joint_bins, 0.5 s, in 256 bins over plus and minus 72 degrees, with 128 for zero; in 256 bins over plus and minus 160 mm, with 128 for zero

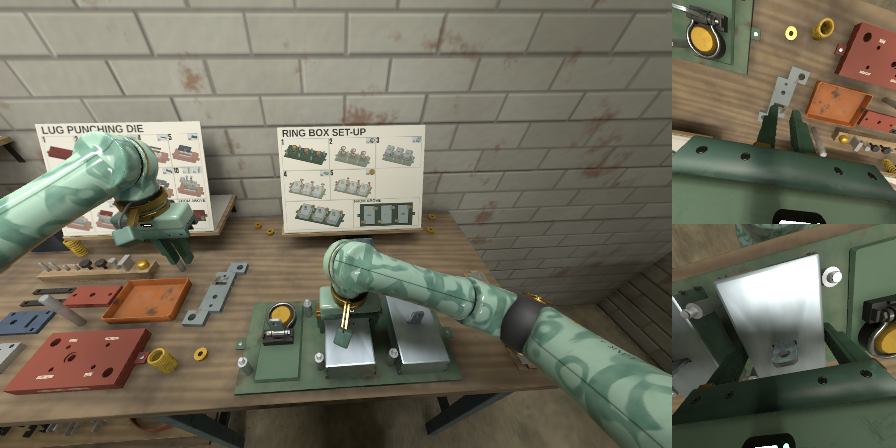R joints 55 18 -70 108 104 -133 127, 374 -40 67, -1 0 -100, -1 100 0, 99. L joints 73 53 -57 103 132 -137 98, 467 300 209, -1 0 -100, -2 100 0, 18. Torso joints 375. Base. Camera 138 -4 570, 75 -4 -65, -5 -100 0

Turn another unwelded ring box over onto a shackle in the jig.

125 128 128 126 123 130 124 207 128 128 128 128 128 128 128 41 128 128 128 128
